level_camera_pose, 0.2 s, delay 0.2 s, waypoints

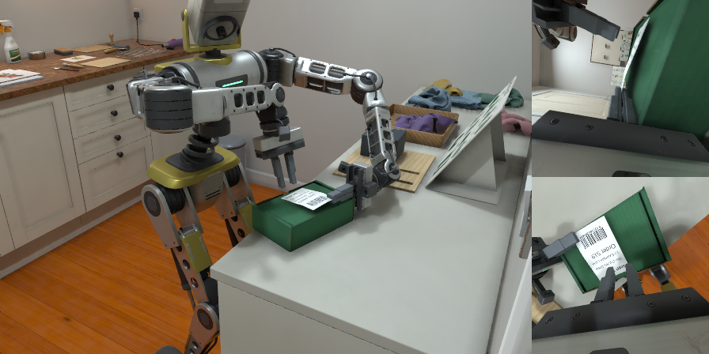R 54 483 996, 22 97 -14, -88 13 -46, 20. L 165 514 970, -76 0 -65, 5 100 -5, 0. Base. Camera 597, 0 43 90, 100 -1 0
R514621499522597486412513454020 L541629492424500435505600495000 B500500500

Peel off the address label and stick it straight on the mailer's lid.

R518627503517597481414505449020 L541629492425500434505600495000
